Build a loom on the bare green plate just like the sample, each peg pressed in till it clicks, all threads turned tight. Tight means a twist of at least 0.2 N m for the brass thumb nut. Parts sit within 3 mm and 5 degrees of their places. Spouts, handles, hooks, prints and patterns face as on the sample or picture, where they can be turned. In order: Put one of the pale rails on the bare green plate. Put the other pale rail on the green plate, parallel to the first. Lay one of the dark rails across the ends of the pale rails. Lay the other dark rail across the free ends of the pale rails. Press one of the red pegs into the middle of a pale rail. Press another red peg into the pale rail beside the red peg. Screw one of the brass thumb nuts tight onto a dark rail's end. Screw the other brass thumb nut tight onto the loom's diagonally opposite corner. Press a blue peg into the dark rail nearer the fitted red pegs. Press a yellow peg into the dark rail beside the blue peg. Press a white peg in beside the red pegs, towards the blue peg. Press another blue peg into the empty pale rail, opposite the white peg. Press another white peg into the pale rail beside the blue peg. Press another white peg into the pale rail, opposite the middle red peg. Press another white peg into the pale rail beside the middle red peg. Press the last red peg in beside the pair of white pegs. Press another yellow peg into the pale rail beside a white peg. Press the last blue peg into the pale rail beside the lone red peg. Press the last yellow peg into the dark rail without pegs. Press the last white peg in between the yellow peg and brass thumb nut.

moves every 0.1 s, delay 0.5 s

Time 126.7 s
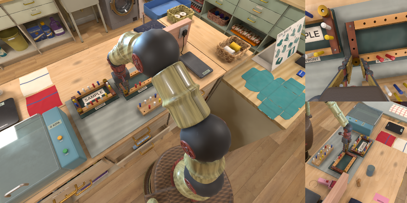C559 R455693386500600500596500529026e502558318

R500500499500560501500
R500500500500560501500
R500500500500561501500
R500500500500561501500
R500500500500560500511
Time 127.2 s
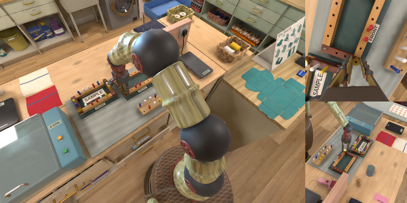C559 R455693386500600500574500433026e502558318

R500500500500560500500
R500500500500556501500
R500500500501537501500
R501500500501512500500
R502498498500481500500
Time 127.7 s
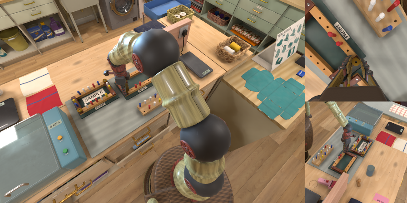C559 R455693386500600500479500402026e502558318

R502497498500457500500
R502497499500444500500
R501498499500441500500
R501498500500441501500
R501498499500441501500
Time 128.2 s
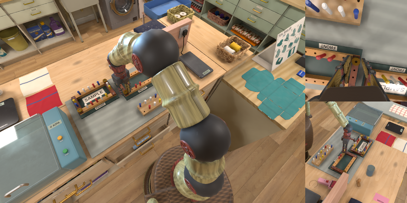C559 R455694385500600500440500420037e502558317

R502498499500441500500
R501498499501441500500
R501498499501441500500
R501498499500441500500
R501498499500441500500
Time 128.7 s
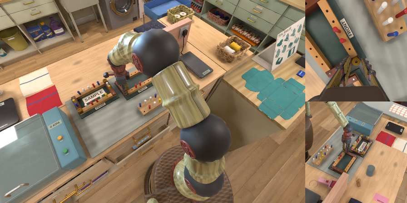C559 R455693385500600500536500407037e502557318

R501498500500442500500
R502498499500442500500
R502497499500441500500
R501498499500441500500
R501498500501441500500
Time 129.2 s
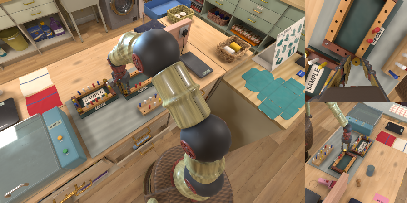C559 R455693385500600500599500483037e502558318

R501498499501441500500
R501498499500441500500
R501498499500442500500
R501498500500442500500
R501498499500441500500
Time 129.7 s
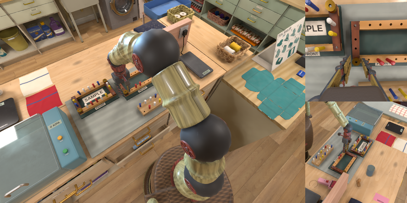C559 R455693385500600500566500575037e502558318

R501498499500441500500
R501498499500441500500
R502498499500441500500
R502498499500441501500
R501498499500442501481
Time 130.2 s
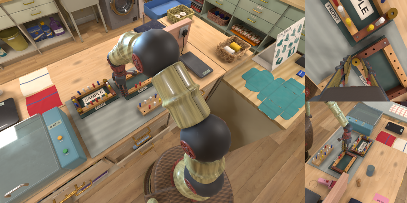C559 R455693385501600500470500595037e502558318

R501497499501442500500
R501497499501445500500
R501498499500464500500
R501498500500485500500
hold
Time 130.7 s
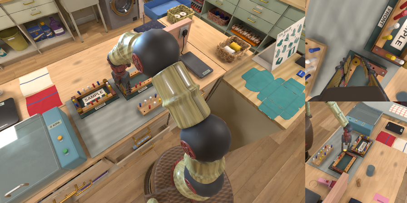C559 R455693385500600500403500523037e502557318

hold
hold
hold
R501498499500523501500
R501498499500546501500
